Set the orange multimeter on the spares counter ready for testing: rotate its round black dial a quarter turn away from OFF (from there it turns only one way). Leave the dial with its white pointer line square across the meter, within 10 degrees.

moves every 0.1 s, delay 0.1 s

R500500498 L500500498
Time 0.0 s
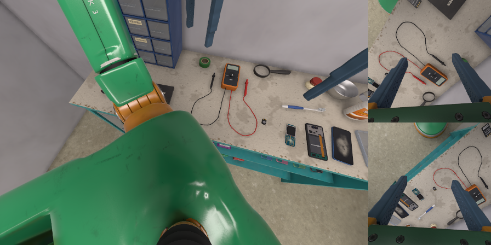C568 R549533261501600500451500587080e537495216 L510551332500600500451500587080e467504309

L500505499500498498500
L500514501501495495497
L500524503501492491500
L501531505501489488497
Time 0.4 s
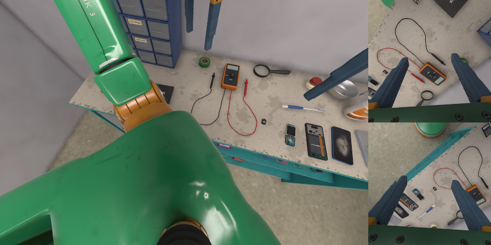C568 R549533261500600500451500587080e537495216 L511557334508600501445503584077e462508311

L504534506501488488500
L507535505501487489500
L510535506501486489500
L512535506501485490496
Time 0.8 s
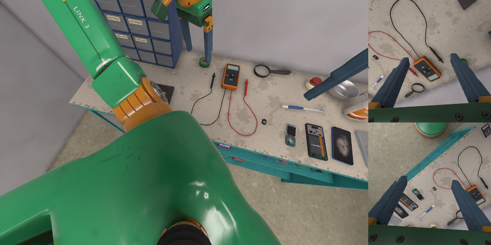C568 R549533261500600500451500587080e538495216 L514572337525597506432513572074e453519313

L515533507501484492500
L517532509501484493500
L520531510501483494500
L524529510502483496496e519511517
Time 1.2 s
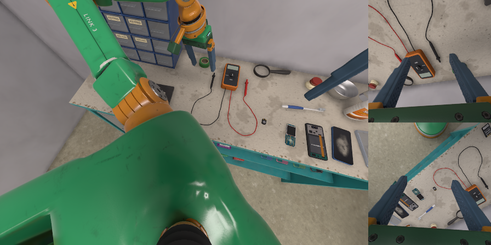C568 R549533261501600500451500587080e537495216 L522587341533594513419521554070e455524317

L525524508502485499500e522518520
L522516508502487500500
L519512508502488500500
L521511508502488501500
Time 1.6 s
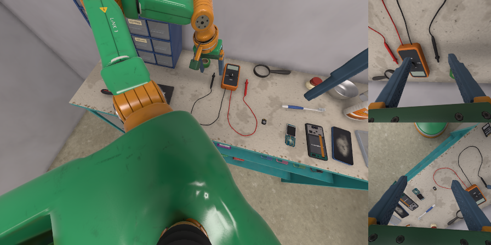C568 R549533261501600500451500587080e537495216 L532595344530593521409521536066e465528324

L528511509503486503500
L534511509504485504495
L537510508505485505500
L538507508506485506496
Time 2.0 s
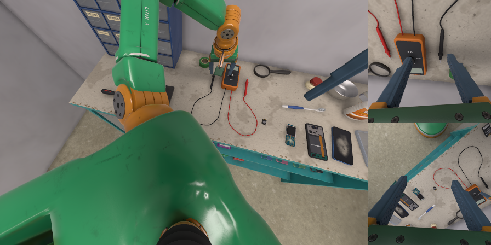C568 R549533261501600500451500587080e537495216 L544600349517593532402513516061e490521323

L539503507506486507500e560515488
R498500498 L534501504505489506500e546527492
L519501500503493503500e524523497
L506501499e508512500
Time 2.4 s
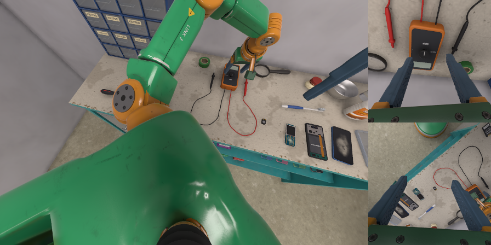C568 R549533261501600500451500587080e536495216 L557601352502592540400503499059e508528319

hold
hold
hold
hold
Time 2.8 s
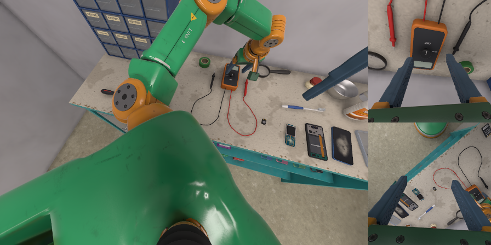C568 R549533261501600500451500587080e537495216 L557601352503592540400503499059e509529320

hold
hold
L498499497
hold
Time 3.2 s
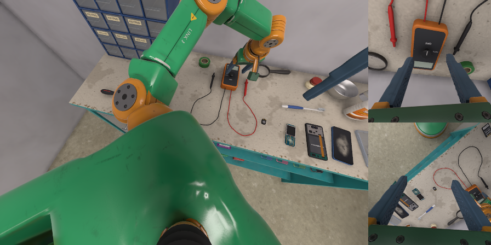C568 R549533261500600500451500587080e537495216 L557601352503592540400503499059e508529320

hold
hold
hold
R499502498 L500499498
R499504498e501504501 Le501503499
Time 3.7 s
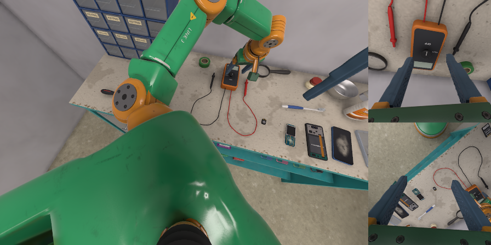C568 R549533261501600500451500587080e537495216 L557601352503592540400503499059e509529320

R499507498e501509502 Le500505499
R499510498e501512502 Le499507499
R500512498e501514502 Le499508499
R500515498e501516502 L500498499e499509498
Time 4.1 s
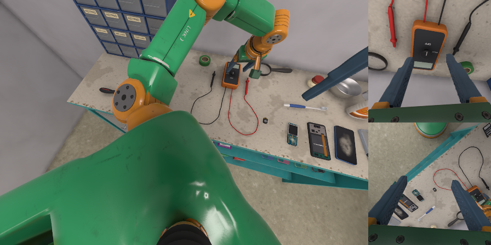C568 R549533261501600500451500587080e537495216 L557597352503592540400503499059e508527319

R499517498e501518501 Le499511498
R499519498e501520501 Le499512498
R499520498e501521501 Le499513497
R500521498e501522501 Le500514497
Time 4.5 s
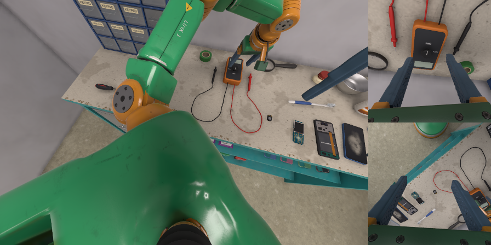C568 R549533261501600500451500587080e537495216 L557589352503592540400504499059e507523319

R500521498e501522501 Le500516497
R499521498e500522501 L500500499e501517498
R499521498e500522501 Le501518498
R500520498e501522502 Le501518498
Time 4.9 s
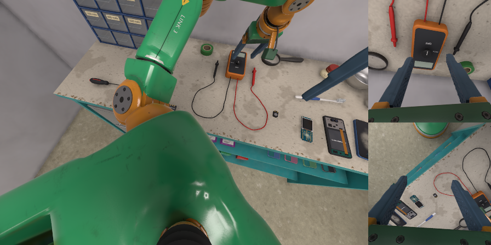C568 R549533261500600500451500587080e537495216 L557580352503592540400504499059e506521318

R500518498e501520502 Le502518498
R499516498e501518502 L500500499e502517499
R499514499e501515501 L500500499501500500500e503515499
R500512499e501512501 Le502512499
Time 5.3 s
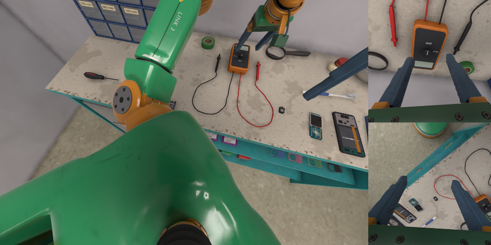C568 R549533261501600500451500587080e537495216 L557572352503592540400504499059e506520317

R500509498e501509501 Le502510499
R499506498e501507501 L499501499
hold
hold
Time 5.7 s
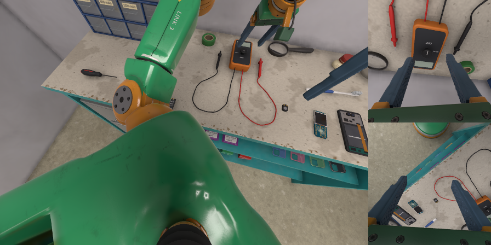C568 R549532261501600500451500587080e537495216 L557570352503592540400504499059e506520317

L500500498
hold
hold
L501505503502503501497
L502509507504506502500
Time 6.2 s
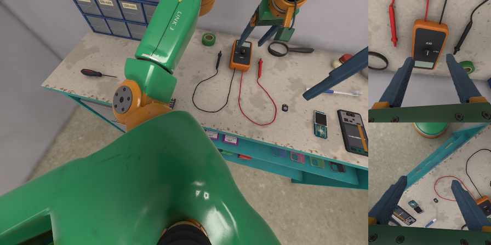C568 R549533261501600500451500587080e537495216 L557570352503591540400503499057e507521317

L502511509505507502500
L502512510505507501500
L502517511504505501500
L501521512
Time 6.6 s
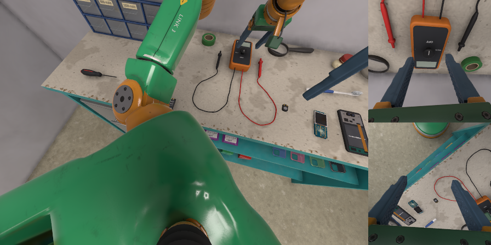C568 R549533261501600500451500587080e537495216 L559575357504589546400500509056e507524319

L501518510501501500497
L500513506501501499497
L500506502
L499501500500500500500
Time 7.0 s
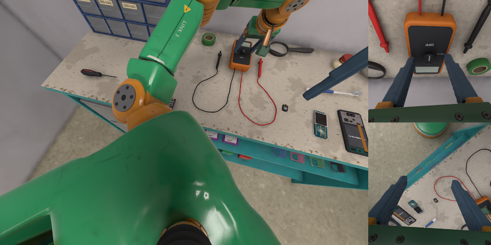C568 R549533261501600500451500587080e537495216 L559583361505588548401500511053e507527320

hold
L500500498500500500460
L500500498500500500460
L499499499500500500468
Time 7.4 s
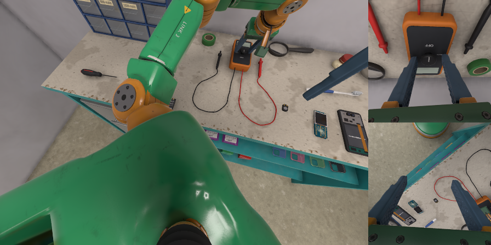C568 R549533261501600500451500587080e537495216 L560583361505588547401500511027e508527320

hold
hold
L499499498
hold
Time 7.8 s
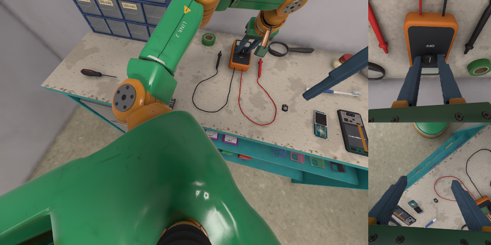C568 R549533261501600500451500587080e537495216 L559583361505588547401499511027e507527320

hold
L499500498500501500500
L499502498500504500500
L499503498500509499500
L499504498500515499500
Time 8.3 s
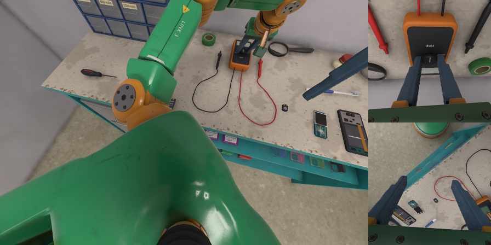C568 R549533261501600500451500587080e537495216 L559583362509588547402500518027e505527321

L499504498499518500500
L499504498499519501500
L499504498499520501500
L499503498499520501500
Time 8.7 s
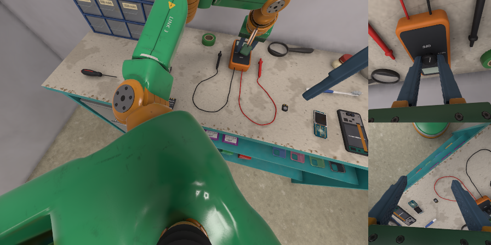C568 R549533261500600500451500587080e537495217 L560583362522587543411500545027e498527324

L499503498500519501500
L499504498500519501500
L499503498500520501500
L499503498499520501500
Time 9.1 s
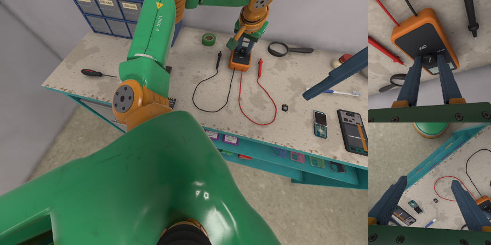C568 R549533261500600500451500587080e537495217 L560583361533587535427500569027e492529326

L499503498499519501500
L498504499500519500500
L498503499500520500500
L498503499500520501500
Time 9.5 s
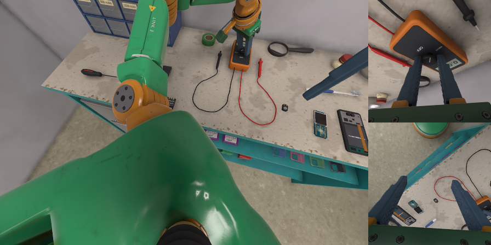C568 R549533261500600500451500587080e537495217 L560583361542587524451500587027e488531328

L499504499501519501500
L499504500501519501500
L498504500501519501500
L498504500501519501500
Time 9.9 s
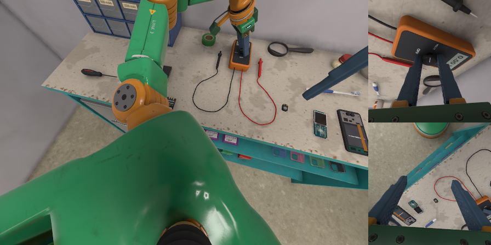C568 R549533261501600500451500587080e537495217 L560583361547588511478500598027e489533328

L498504501501519501500
L498504501501519501500
L498504502501516501500
L498504502501510502500
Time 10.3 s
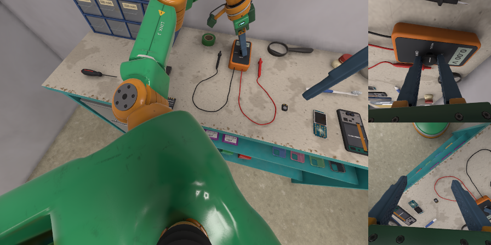C568 R549533261501600500451500587080e537495217 L560583360549587497506500600027e495532327

L498504503502505502500
hold
hold
hold
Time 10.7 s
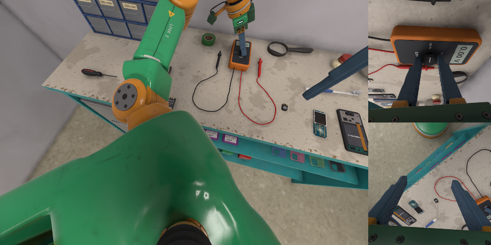C568 R549533261500600500451500587080e537495217 L560583360548588495511500599027e497532327

L499500501500500500500
L499499502501500500518
hold
R499500498
hold
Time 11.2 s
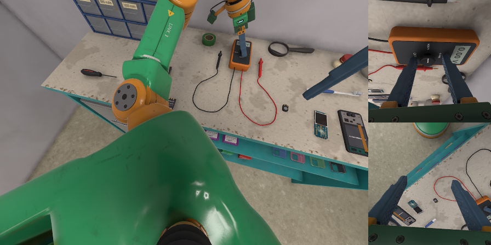C568 R549533261501600500451500587080e537495216 L560583360548588495511499599045e497531325

L499497497500500501515
L493489498
L488479499500500500520
L482468500
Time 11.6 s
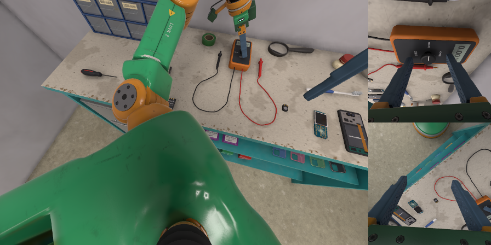C568 R549533261500600500451500587080e537495216 L558580360547588495511499599070e495529325

L479462500
L480464499
L483470499
L490482499
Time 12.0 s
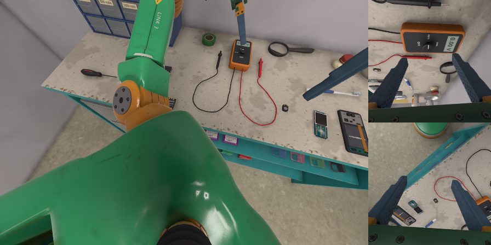C568 R549533261500600500451500587080e537495216 L551565361548588495511499599080e492524324

hold
hold
hold
hold
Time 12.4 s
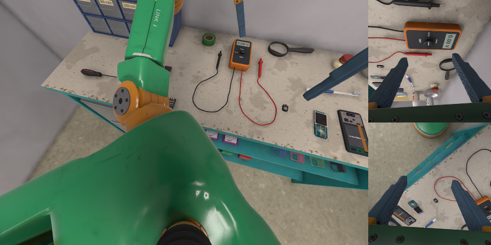C568 R549533261500600500451500587080e537495216 L549562361547588495511500599080e493523324

L499499497501500500500
hold
hold
hold
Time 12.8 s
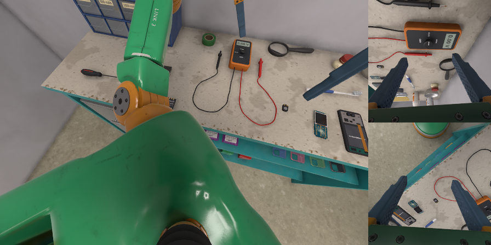C568 R549533261501600500451500587080e537495216 L549562361547588496511499599080e492523324

hold
hold
L499500498
hold
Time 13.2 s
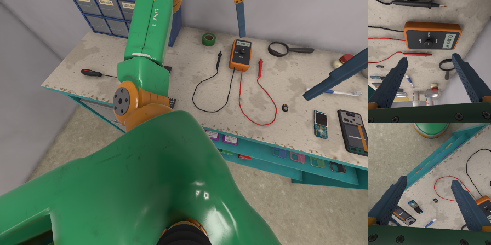C568 R549533261501600500451500587080e537495216 L549562361547588496511499599080e492523324

hold
hold
hold
hold
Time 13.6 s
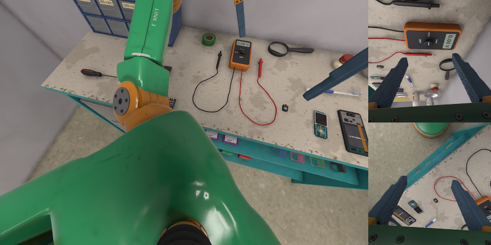C568 R549533261501600500451500587080e537495216 L549562361547588496511499599080e492523324

done
